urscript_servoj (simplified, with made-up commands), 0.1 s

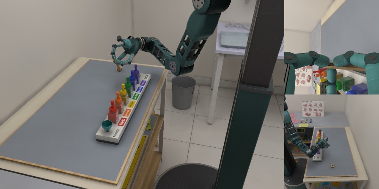R joints 42 18 80 106 -92 114, 505 -67 170, 42 82 -40, -41 -22 -88, 11, tips 0 -14 134, 11 6 135, -14 8 135. Torso joints 675. Base. Camera -29 949 706, 30 -79 -54, -93 -36 -1
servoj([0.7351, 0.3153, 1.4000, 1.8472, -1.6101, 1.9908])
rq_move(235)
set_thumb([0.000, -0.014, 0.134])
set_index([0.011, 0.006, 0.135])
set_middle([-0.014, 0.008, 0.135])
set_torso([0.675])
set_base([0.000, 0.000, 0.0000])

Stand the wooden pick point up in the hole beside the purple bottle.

servoj([0.9136, 0.2294, 1.3758, 2.0278, -1.5542, 1.9638])
rq_move(255)
set_thumb([0.000, -0.011, 0.132])
set_index([0.005, 0.005, 0.131])
set_middle([-0.005, 0.003, 0.129])
set_base([0.000, 0.000, 0.0001])
